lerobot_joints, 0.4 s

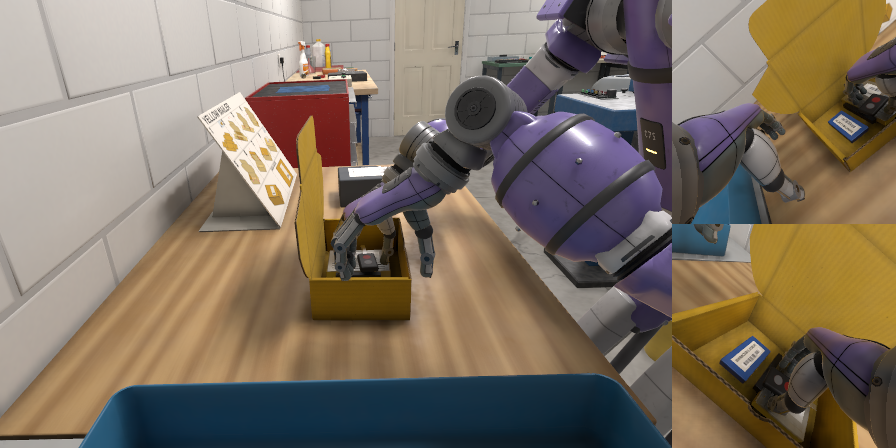R joints 53 25 -55 110 10 -80 51, 477 -33 836, 3 1 -100, 99 15 3, 47, tips 15 13 124, 21 75 125, 4 75 126, -12 75 122. L joints 43 39 -25 129 29 -90 33, 453 165 932, 0 0 -100, -99 17 0, 84, tips 15 3 124, 21 -96 125, 4 -96 125, -13 -96 122. Torso joints 456. Base. Camera 490 672 1210, 5 -92 -39, -100 -3 -4
{"right_j1.pos": 53.0, "right_j2.pos": 25.4, "right_j3.pos": -55.5, "right_j4.pos": 110.4, "right_j5.pos": 9.9, "right_j6.pos": -80.1, "right_j7.pos": 51.2, "right_grip.pos": 49, "right_thumb_x.pos": 14.9, "right_thumb_y.pos": 12.9, "right_thumb_z.pos": 124.4, "right_index_x.pos": 21.0, "right_index_y.pos": 74.9, "right_index_z.pos": 125.4, "right_middle_x.pos": 4.3, "right_middle_y.pos": 74.8, "right_middle_z.pos": 125.5, "right_ring_x.pos": -12.2, "right_ring_y.pos": 75.4, "right_ring_z.pos": 121.8, "left_j1.pos": 42.9, "left_j2.pos": 38.7, "left_j3.pos": -25.0, "left_j4.pos": 129.2, "left_j5.pos": 29.5, "left_j6.pos": -90.1, "left_j7.pos": 33.3, "left_grip.pos": 87, "left_thumb_x.pos": 14.9, "left_thumb_y.pos": 2.8, "left_thumb_z.pos": 123.9, "left_index_x.pos": 21.2, "left_index_y.pos": -96.0, "left_index_z.pos": 125.2, "left_middle_x.pos": 4.2, "left_middle_y.pos": -96.1, "left_middle_z.pos": 125.1, "left_ring_x.pos": -12.9, "left_ring_y.pos": -96.5, "left_ring_z.pos": 121.7, "t1.pos": 456.2, "forward.pos": 0.0, "left.pos": 0.0, "turn_left.pos": 0.0}

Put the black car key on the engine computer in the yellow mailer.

{"right_j1.pos": 56.2, "right_j2.pos": 25.6, "right_j3.pos": -53.0, "right_j4.pos": 115.8, "right_j5.pos": 14.0, "right_j6.pos": -86.8, "right_j7.pos": 48.9, "right_grip.pos": 43, "right_thumb_x.pos": 15.1, "right_thumb_y.pos": 19.0, "right_thumb_z.pos": 124.0, "right_index_x.pos": 21.0, "right_index_y.pos": 72.1, "right_index_z.pos": 124.9, "right_middle_x.pos": 4.3, "right_middle_y.pos": 73.3, "right_middle_z.pos": 125.0, "right_ring_x.pos": -12.2, "right_ring_y.pos": 75.5, "right_ring_z.pos": 121.7, "left_j1.pos": 49.5, "left_j2.pos": 32.9, "left_j3.pos": -29.1, "left_j4.pos": 131.7, "left_j5.pos": 24.0, "left_j6.pos": -97.3, "left_j7.pos": 37.3, "left_grip.pos": 57, "left_thumb_x.pos": 15.0, "left_thumb_y.pos": -13.8, "left_thumb_z.pos": 124.0, "left_index_x.pos": 21.2, "left_index_y.pos": -81.0, "left_index_z.pos": 125.2, "left_middle_x.pos": 4.2, "left_middle_y.pos": -82.4, "left_middle_z.pos": 125.1, "left_ring_x.pos": -12.8, "left_ring_y.pos": -83.2, "left_ring_z.pos": 121.7, "t1.pos": 456.2, "forward.pos": 0.0, "left.pos": 0.0, "turn_left.pos": 0.0}
